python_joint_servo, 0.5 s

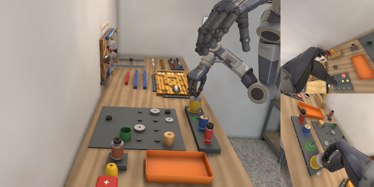R joints 47 0 20 112 39 -107 -76, 280 -384 113, 0 0 -100, 92 39 0, 21, tips 15 28 124, 24 64 125, 7 63 125, -10 42 56, -22 42 51. L joints -59 93 53 97 -75 -97 -33, 506 106 459, 0 0 -100, -100 0 0, 96, tips 15 12 123, 21 -106 124, 4 -106 125, -13 -107 122, -28 -104 102. Torso joints 735. Base. Camera 821 569 574, -24 -88 -41, -97 24 4
right.servo_j([0.816, 0.003, 0.348, 1.957, 0.680, -1.873, -1.323])
right.gripper.move(0.021)
right.move_thumb(0.015, 0.028, 0.124)
right.move_index(0.024, 0.064, 0.125)
right.move_middle(0.007, 0.063, 0.125)
right.move_ring(-0.010, 0.042, 0.056)
right.move_little(-0.022, 0.042, 0.051)
left.servo_j([-1.022, 1.615, 0.917, 1.689, -1.300, -1.689, -0.569])
left.gripper.move(0.096)
left.move_thumb(0.015, 0.012, 0.123)
left.move_index(0.021, -0.106, 0.124)
left.move_middle(0.004, -0.106, 0.125)
left.move_ring(-0.013, -0.107, 0.122)
left.move_little(-0.028, -0.104, 0.102)
torso.move(0.735)
base.move(0.000, 0.000, 0.000)

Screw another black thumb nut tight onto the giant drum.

right.servo_j([0.809, -0.088, 0.340, 2.005, 0.667, -1.723, -1.187])
right.gripper.move(0.006)
right.move_thumb(0.016, 0.041, 0.121)
right.move_index(0.023, 0.057, 0.123)
right.move_middle(0.006, 0.057, 0.123)
right.move_ring(-0.011, 0.042, 0.057)
base.move(0.000, 0.000, 0.001)
